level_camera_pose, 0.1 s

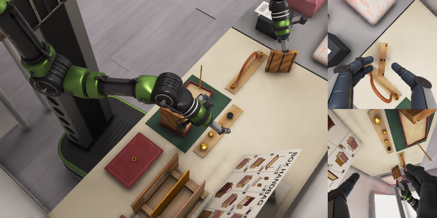R 121 1014 563, 49 79 36, -52 -7 85, 104, tips 0 -61 146, 12 60 147, -12 60 147. L 409 1093 905, 31 95 3, -2 4 -100, 39, tips 0 29 145, 12 -28 146, -12 -28 146. Base. Camera 2039, -4 86 50, 100 4 0
R530754391549579536448493585104t500500500i500500500m500500500 L602773476531595503498504400039t500500500i500500500m500500500 B500500500

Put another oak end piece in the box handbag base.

Rt500499500 L603775476531595503498504400039
